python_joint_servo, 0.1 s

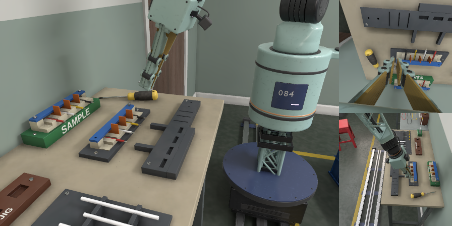R joints 29 31 121 -54 27 115, 584 -445 113, -1 -42 -91, 100 -8 3, 8. Torso joints 66. Base. Camera 1170 -202 336, -85 -27 -46, -29 96 -2
arm.servo_j([0.500, 0.533, 2.108, -0.947, 0.475, 2.006])
arm.gripper.move(0.008)
torso.move(0.066)
base.move(0.000, 0.000, 0.000)

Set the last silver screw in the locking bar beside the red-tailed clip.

arm.servo_j([0.450, 0.561, 2.102, -1.142, 0.528, 1.902])
arm.gripper.move(0.005)
